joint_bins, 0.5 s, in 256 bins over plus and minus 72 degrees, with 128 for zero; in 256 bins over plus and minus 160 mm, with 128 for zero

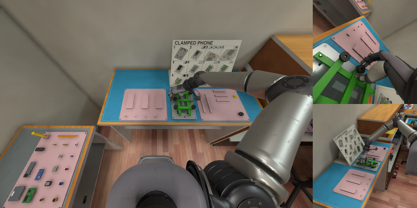R joints 117 43 36 95 -25 -36 -78, 488 -120 56, 0 -1 -100, 14 99 -1, 30, tips 12 18 105, 20 60 106, 5 60 105, -9 34 55. Torso joints 830. Base. Head 0 59. Camera 119 -3 602, 52 0 -86, 0 -100 0

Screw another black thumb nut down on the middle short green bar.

109 97 142 83 114 57 49 62 128 132 128 128 123 128 128 125 129 128 128 128 128 128 128 128 128 128
